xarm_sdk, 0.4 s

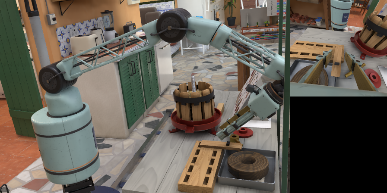R 619 -524 113, -54 51 -67, 68 73 0, 59. Base. Camera 13 -1497 690, 27 91 -33, 94 -32 -13
arm.set_servo_cartesian([618.8, -523.5, 112.8, 179.8, -48.2, 137.1])
arm.set_gripper_position(283)
base.move(0.0, 0.0, 0.0)

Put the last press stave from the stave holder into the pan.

arm.set_servo_cartesian([619.3, -524.3, 99.2, 179.6, -48.1, 137.3])
base.move(-0.1, 0.0, 0.0)
